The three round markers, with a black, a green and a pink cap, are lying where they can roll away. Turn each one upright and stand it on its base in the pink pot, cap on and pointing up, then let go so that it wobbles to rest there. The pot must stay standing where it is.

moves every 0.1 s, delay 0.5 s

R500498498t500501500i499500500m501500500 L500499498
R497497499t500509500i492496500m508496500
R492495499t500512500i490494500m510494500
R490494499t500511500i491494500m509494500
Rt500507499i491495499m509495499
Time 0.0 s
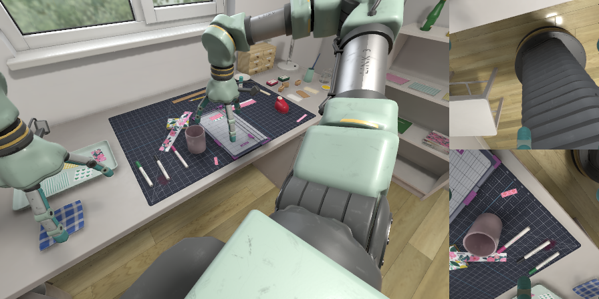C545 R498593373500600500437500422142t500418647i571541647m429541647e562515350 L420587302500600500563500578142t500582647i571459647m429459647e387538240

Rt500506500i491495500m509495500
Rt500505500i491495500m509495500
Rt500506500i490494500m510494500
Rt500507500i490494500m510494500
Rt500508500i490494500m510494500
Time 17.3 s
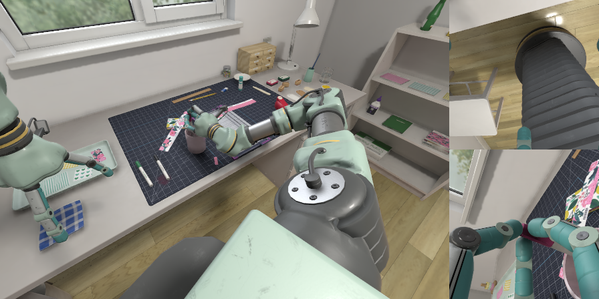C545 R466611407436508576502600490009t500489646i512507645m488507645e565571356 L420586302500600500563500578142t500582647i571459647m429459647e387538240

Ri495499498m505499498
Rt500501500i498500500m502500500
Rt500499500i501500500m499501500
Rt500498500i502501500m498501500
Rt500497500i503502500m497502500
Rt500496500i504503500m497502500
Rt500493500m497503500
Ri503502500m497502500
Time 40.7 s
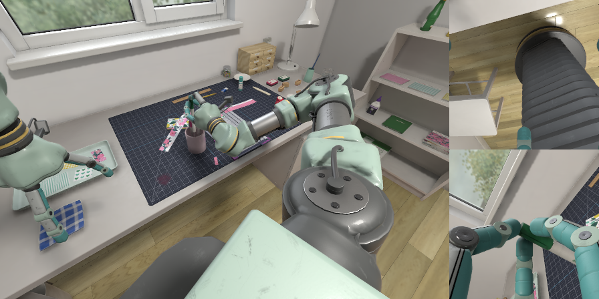C545 R471593400445495583497600504012t500488646i513508646m488507646e566563357 L420587302500600500563500578142t500582647i571459647m429459647e387538240

R500513499
R500506499
hold
hold
hold
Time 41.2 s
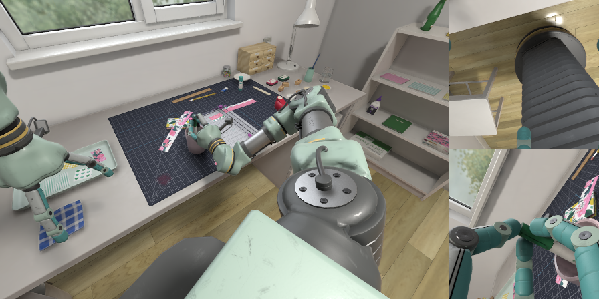C545 R472612399446495584497600504012t500488646i513508646m488507646e558571359 L420586302500600500563500578142t500582647i571459647m429459647e387538240

Rt500501499i496499498m504498498
Rt500501500i499500500m501500500
Rt500499500i501501500m499501500
Rt500497500i502501500m498502500
Rt500496500i503502500m497502500
Rt500491500i507504500m493504500
Rt500486500i511506500m488506500
Ri508505500
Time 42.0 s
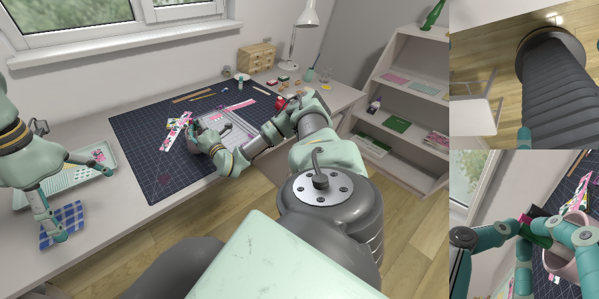C545 R472616399446495584497600504014t500487646i514508646m487507647e557574359 L420586302500600500563500578142t500582647i571459647m429459647e387538241

hold
hold
R500494498i501500500m499501500
R500487498
R501475497
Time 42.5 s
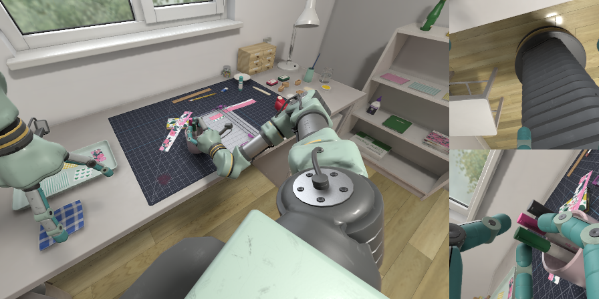C545 R472616399446495584497600504036t500474646i523513646m478512646e557574359 L420586302500600500563500578142t500582647i571459647m429459647e387538240

R503465494
R507458489
R510458483
R514462477
R518469471
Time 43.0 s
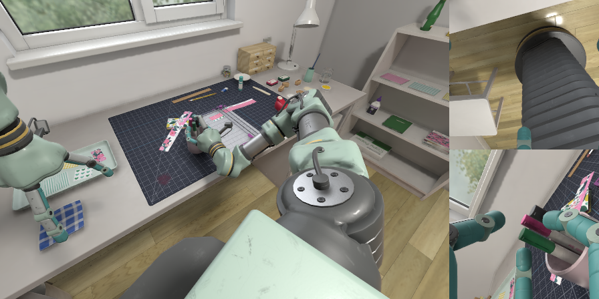C545 R471614399446495584497600504044t500470646i526515646m474515646e557573359 L420586302500600500563500578142t500582647i571459647m429459647e387538240

R519477470
R517486473
R512492480
hold
R503498495
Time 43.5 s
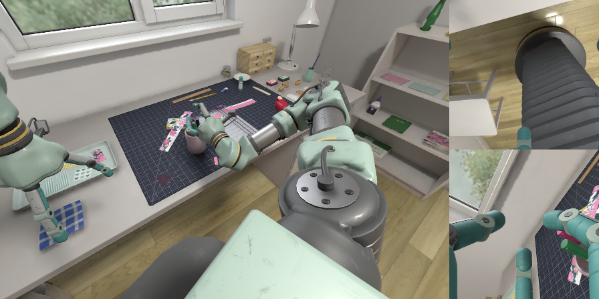C545 R475598393446495584497600504044t500470646i526515646m474515646e566566357 L420586302500600500563500578142t500582647i571459647m429459647e387538241

hold
hold
hold
hold
hold
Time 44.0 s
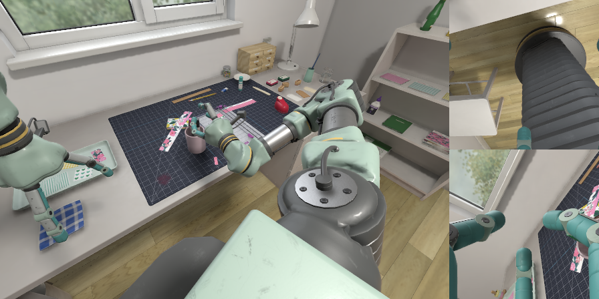C545 R481593385446495584497600504044t500470646i526515646m474515646e572564354 L420586302500600500563500578142t500582647i571459647m429459647e387538241

hold
hold
hold
hold
hold
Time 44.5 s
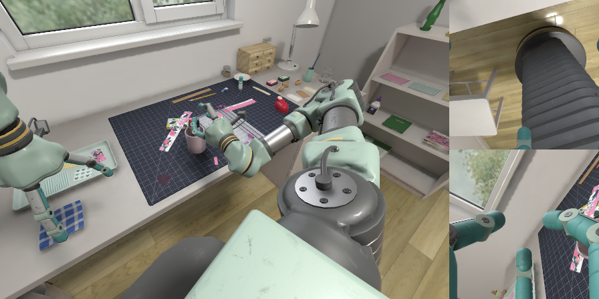C545 R481593385446495584497600504044t500470646i526515646m474515646e572564354 L420586302500600500563500578142t500582647i571459647m429459647e387538241

hold
hold
hold
hold
hold
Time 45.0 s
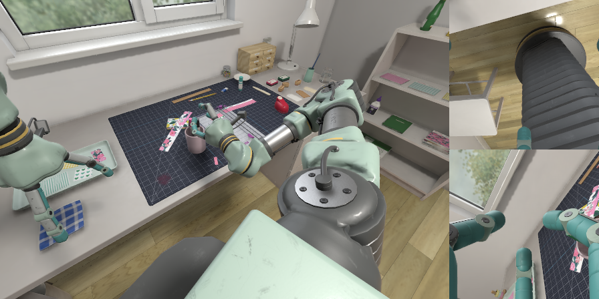C545 R481593385446495584497600504044t500470646i526515646m474515646e572564354 L420586302500600500563500578142t500582647i571459647m429459647e387538241

done
